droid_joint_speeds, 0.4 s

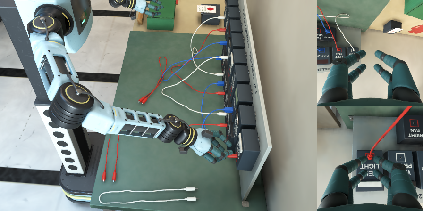R joints 84 66 -118 87 0 -16 10, 638 -401 229, 85 4 -53, -4 100 0, 13, tips 19 -15 131, 19 15 131, -19 15 131, -19 -14 131. L joints 7 100 -76 136 -45 -71 46, 357 421 228, 87 31 -38, -34 94 1, 18, tips 18 18 131, 19 -17 131, -19 -17 131, -19 17 131. Torso joints 900. Base. Camera 465 -967 1112, -5 64 -76, 100 8 0

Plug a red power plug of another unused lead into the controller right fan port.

[-0.15, 0.51, 0.01, 1.00, -0.45, -1.02, 0.37, 0.88, 0.000, 0.000, 0.000, 0.000, 0.000, 0.000, 0.000, 0.000, 0.000, 0.000, 0.000, 0.000, 0.00, -0.01, 0.00, -0.01, 0.00, 0.01, 0.00, 0.83, 0.000, 0.000, 0.000, 0.000, 0.000, 0.000, 0.000, 0.000, 0.000, 0.000, 0.000, 0.000, 0.003, 0.000, 0.000, 0.000]
